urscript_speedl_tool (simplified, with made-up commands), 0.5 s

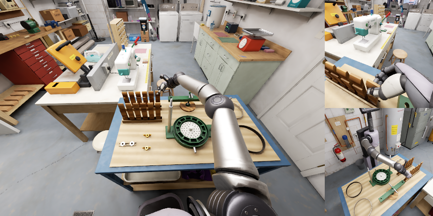R -30 479 590, -63 75 -21, -3 24 97, 6, tips 13 19 106, 17 37 97, 4 39 97, -8 34 55. Base. Head -16 47. Camera 1500, 0 73 68, 100 0 0

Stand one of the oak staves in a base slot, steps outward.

speedl(in_tool([0.039, -0.025, -0.055, 0.06, -0.02, -0.06]), a=5)
rq_move(255)
set_thumb([0.000, 0.000, 0.000])
set_index([0.000, 0.000, 0.000])
set_middle([0.000, 0.000, 0.000])
set_ring([0.000, 0.000, 0.000])
set_base([0.000, 0.000, 0.000])
set_head([0.00, 0.00])
